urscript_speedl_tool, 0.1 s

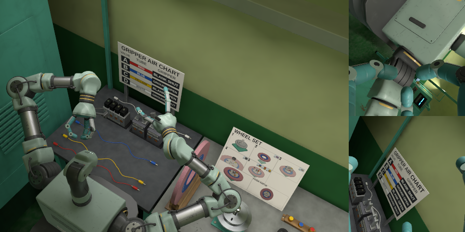R 30 1047 924, -30 7 95, 94 -13 31, 142, tips 0 -82 147, 71 41 147, -71 41 147. L -275 1145 799, -8 57 -81, 81 -43 -39, 29, tips 0 22 133, 20 -11 133, -19 -11 133. Base. Camera 1637, 7 77 64, 100 -9 0

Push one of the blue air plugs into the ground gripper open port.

speedl(in_tool([0.000, 0.000, 0.000, 0.00, 0.00, 0.00]), a=5) # right
rq_move(0) # right
set_thumb([0.000, 0.000, 0.000]) # right
set_index([0.000, 0.000, 0.000]) # right
set_middle([0.000, 0.000, 0.000]) # right
speedl(in_tool([0.080, -0.056, -0.012, -0.25, 0.10, 0.06]), a=5) # left
rq_move(204) # left
set_thumb([0.000, 0.000, 0.000]) # left
set_index([0.000, 0.000, 0.000]) # left
set_middle([0.000, 0.000, 0.000]) # left
set_base([0.000, 0.000, 0.00])
